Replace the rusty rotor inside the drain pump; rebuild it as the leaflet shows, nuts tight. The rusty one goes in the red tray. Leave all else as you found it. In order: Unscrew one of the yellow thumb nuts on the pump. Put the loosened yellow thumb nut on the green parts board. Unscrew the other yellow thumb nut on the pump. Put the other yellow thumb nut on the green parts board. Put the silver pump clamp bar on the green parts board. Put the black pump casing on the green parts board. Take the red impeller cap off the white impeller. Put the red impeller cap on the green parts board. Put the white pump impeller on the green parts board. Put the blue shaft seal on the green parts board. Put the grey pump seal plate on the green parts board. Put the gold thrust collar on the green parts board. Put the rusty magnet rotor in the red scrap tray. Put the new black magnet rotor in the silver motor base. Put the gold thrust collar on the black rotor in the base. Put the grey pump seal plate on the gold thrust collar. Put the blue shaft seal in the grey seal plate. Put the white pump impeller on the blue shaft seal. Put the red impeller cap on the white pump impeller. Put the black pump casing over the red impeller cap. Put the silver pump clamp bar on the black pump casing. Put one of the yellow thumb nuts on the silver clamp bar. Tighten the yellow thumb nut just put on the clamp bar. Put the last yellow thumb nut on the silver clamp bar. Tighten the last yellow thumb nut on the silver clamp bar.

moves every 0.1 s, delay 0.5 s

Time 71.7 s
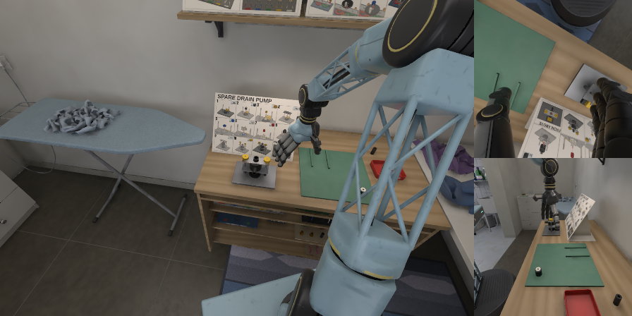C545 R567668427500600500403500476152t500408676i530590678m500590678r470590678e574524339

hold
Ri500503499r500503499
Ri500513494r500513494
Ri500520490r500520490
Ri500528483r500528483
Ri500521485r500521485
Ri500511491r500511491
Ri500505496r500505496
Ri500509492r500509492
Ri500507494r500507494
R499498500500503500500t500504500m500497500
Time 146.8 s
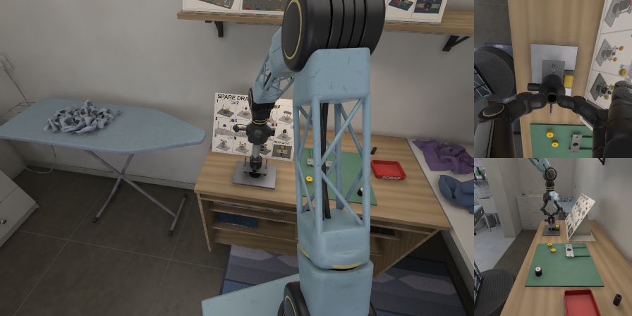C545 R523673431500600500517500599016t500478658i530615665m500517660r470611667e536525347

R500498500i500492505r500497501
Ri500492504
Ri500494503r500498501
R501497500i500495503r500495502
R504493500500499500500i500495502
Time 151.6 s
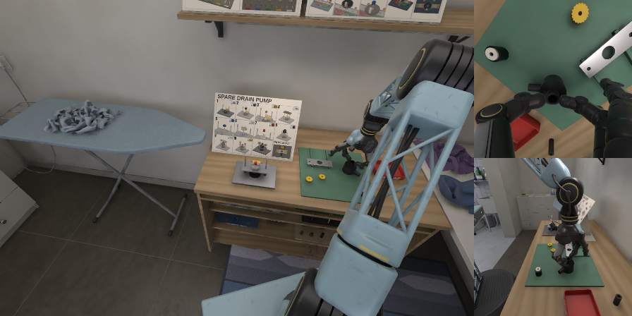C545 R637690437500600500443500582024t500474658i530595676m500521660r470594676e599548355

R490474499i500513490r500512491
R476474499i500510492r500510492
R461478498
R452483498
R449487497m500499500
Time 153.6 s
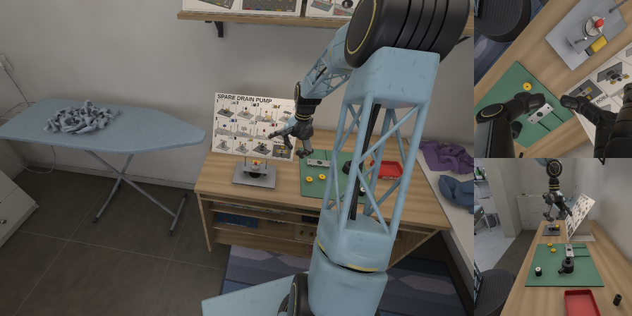C545 R561669433500600500443500582024t500475658i530625657m500522660r470624657e561525345

R462504498
R474506499
R484507499
R493505500
hold
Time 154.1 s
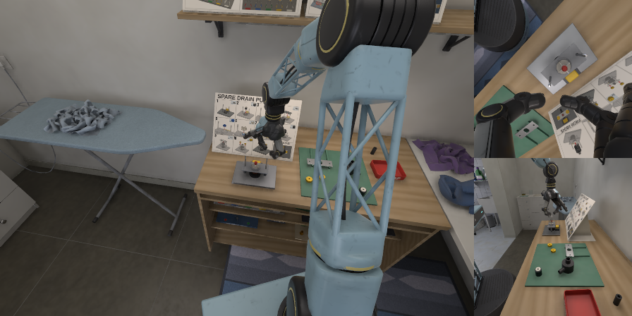C545 R536668432500600500443500582024t500475658i530625657m500522660r470624657e549523345

hold
hold
hold
R500506500
R500513500
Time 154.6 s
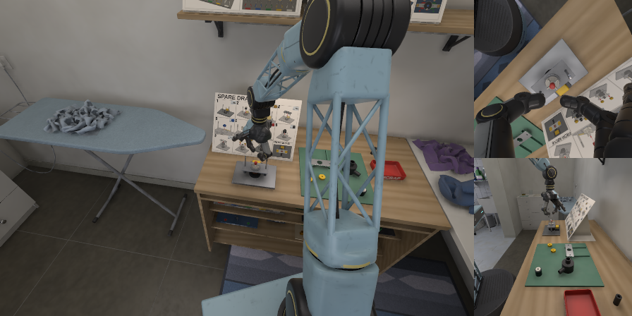C545 R523671431500600500443500582024t500475658i530625657m500522660r470624657e543525347

R500522500
R500527500
R500526500
R500522500
R500515499
R500510499
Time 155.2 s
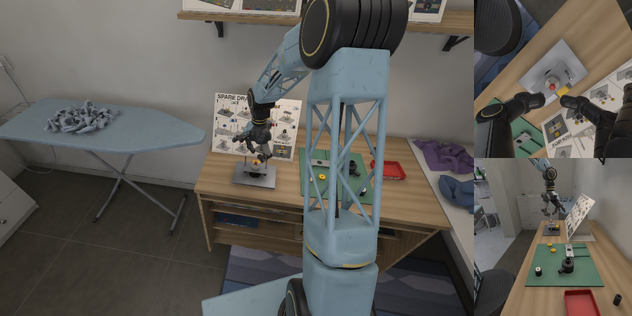C545 R523674431500600500443500582024t500475658i530625657m500522660r470624657e543526349

R500505499
hold
hold
hold
Rt500504500m500497500
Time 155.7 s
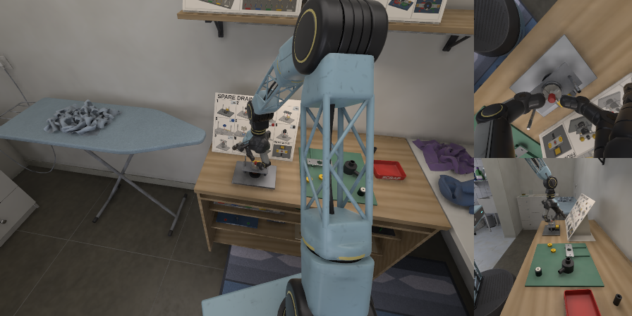C545 R523686431500600500443500582024t500475658i530625657m500522660r470624657e543531356

Rt500505500m500495500
Rt500505500
Rt500504500m500495500
Rt500503500m500495500
Rt500500499m500495500
Rt500498499m500499500
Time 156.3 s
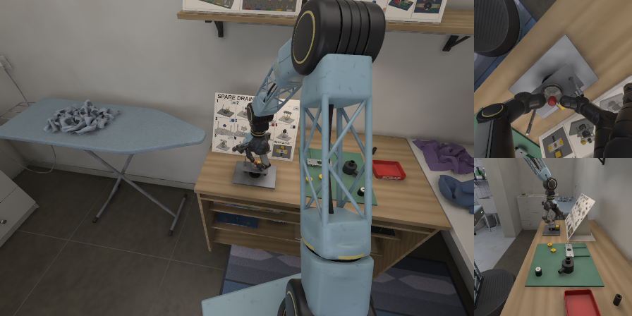C545 R523687431500600500443500582021t500476658i530625657m500521660r470624657e542532356

Rt500506496i500497503m500491494r500497502
Rt500513493i500494505m500481488r500493506
Rt500518490i500493506m500474482r500492506
Rt500514493i500492506m500479487r500492506
Rt500510495i500492506m500484491r500492506
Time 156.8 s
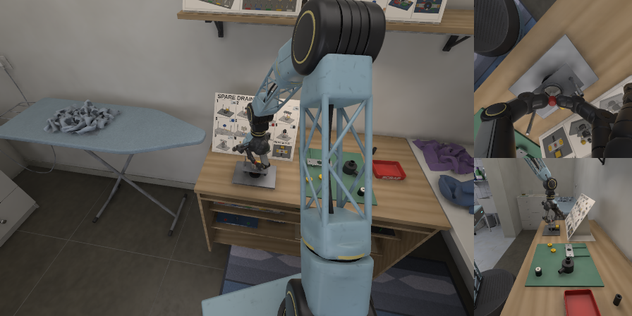C545 R523687431500600500443500582011t500480658i530625657m500515660r470624657e543532356

R500499500t500506496i500492506m500488494r500492505
R500497500i500492505r500492505
R500496500i500492505r500492505
R500495500t500509495i500492505m500486492r500492505
R500493500t500510494i500492505m500483489r500492504
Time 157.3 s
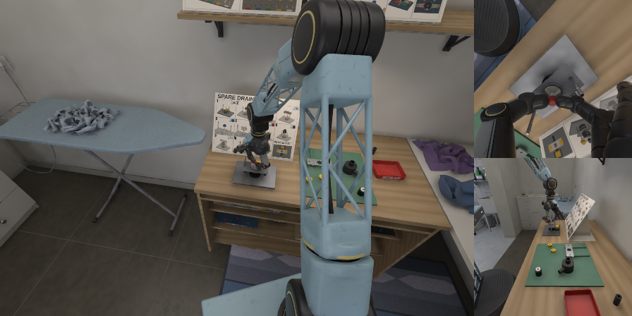C545 R523687431500600500443500582009t500481658i530616664m500514659r470615664e542532356

R500493500t500512492i500492504m500480487r500492504
R500496500t500509495i500493504m500485491r500492504
R500499500t500507496i500494503m500489493r500494503
Ri500495502
Ri500498500
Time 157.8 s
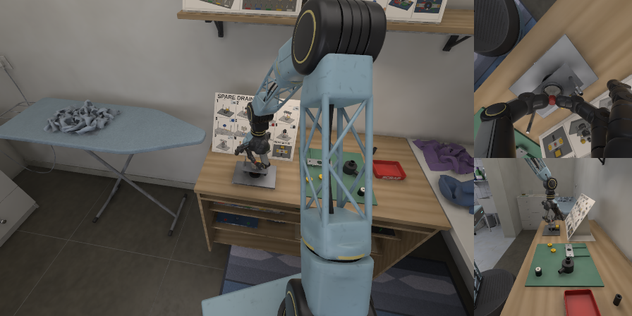C545 R523686431500600500442500582009t500481658i530605671m500514660r470604671e543532356

hold
hold
R500502500
R500504500
R500505500
R500504500
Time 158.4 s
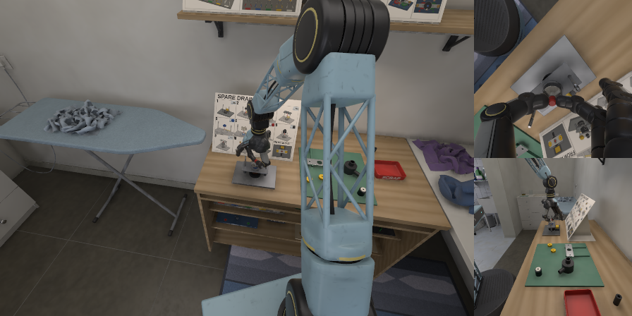C545 R523684431500600500443500582009t500481657i530594677m500514660r470594676e543531355

hold
hold
R500500500
hold
Rt500505497m500491495r500501500
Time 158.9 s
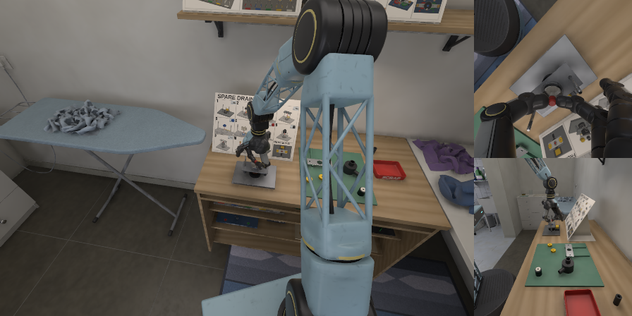C545 R523686431500600500443500582009t500481657i530595676m500514660r470594677e543531355

Rt500502499m500497499r500501500
Rt500499500m500501500r500499500
Rr500499500
Rt500499500m500501500
Rt500499500
